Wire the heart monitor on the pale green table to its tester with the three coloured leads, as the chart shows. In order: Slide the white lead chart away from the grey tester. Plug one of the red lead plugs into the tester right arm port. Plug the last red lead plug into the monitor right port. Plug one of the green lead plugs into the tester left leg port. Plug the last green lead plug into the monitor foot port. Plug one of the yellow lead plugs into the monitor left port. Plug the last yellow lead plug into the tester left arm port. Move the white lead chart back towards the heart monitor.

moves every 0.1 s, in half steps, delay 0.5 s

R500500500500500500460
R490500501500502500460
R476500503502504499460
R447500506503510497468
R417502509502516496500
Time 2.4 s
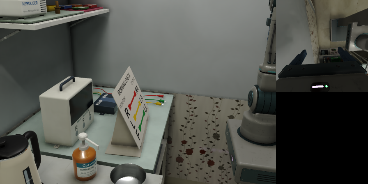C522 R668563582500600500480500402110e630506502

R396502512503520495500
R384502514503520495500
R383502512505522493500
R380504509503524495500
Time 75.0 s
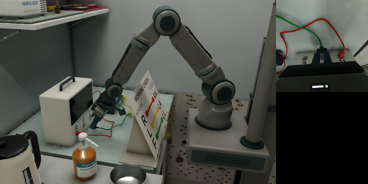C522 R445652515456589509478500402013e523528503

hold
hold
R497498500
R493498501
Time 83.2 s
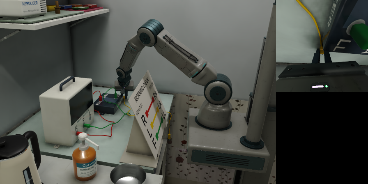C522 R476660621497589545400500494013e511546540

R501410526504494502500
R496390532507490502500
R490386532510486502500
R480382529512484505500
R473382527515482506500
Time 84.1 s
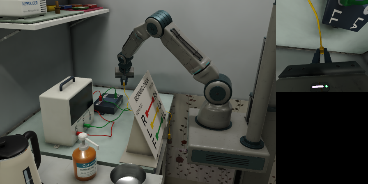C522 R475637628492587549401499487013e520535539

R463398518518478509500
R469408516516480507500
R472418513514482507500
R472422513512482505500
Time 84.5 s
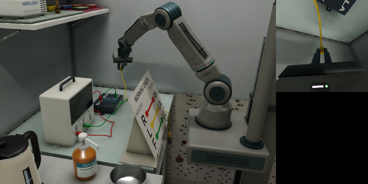C522 R469613632480580557404496472013e529526537

R473424512512482505500
R475424513512484505500
R473424512512484505500
R473424512512484505500
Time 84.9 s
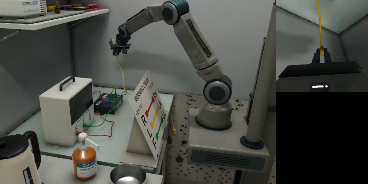C522 R461592636467571562410495457013e536521536

R475424511512482505500
R475426511512484505500
R479434510511486504500
R481448508509488505500
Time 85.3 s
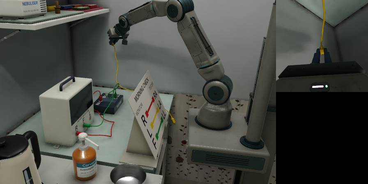C522 R455574638456564563416496445013e542519539

R487462506508492504500
R493476504504494502500
hold
hold
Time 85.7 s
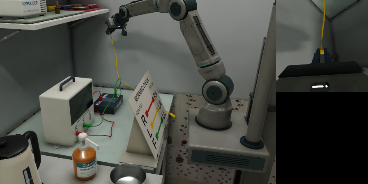C522 R450559641447557563423499436013e544518542

R499500498
R499500498
hold
hold
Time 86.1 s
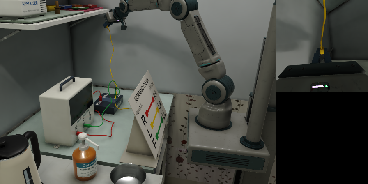C522 R448553641442553562427500432013e545518544

hold
hold
hold
hold
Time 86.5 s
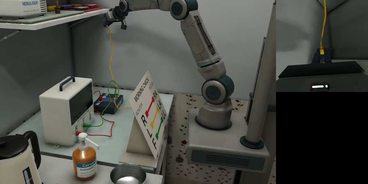C522 R448552641442553562427500431013e545519544

hold
hold
hold
hold
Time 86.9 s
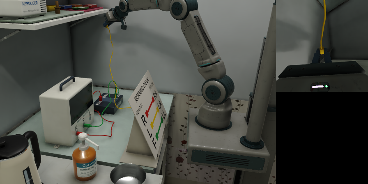C522 R448553641442553562427500432013e545519544

hold
hold
hold
hold
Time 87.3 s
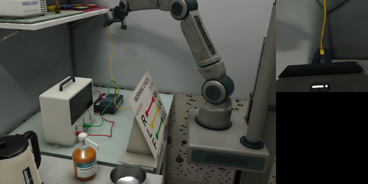C522 R448553641442553562427500432013e545519544

R500504484500498500500
R502510465499494498500
R503516432497488497500
R507524405496484495500
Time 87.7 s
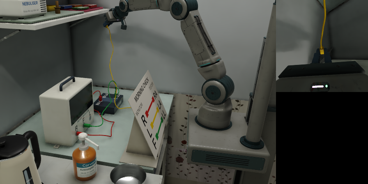C522 R448553641442553562427500432013e545519544

R507530387496482495500
R506534380496480495500
R505538378495480494500
R506542383496480493500
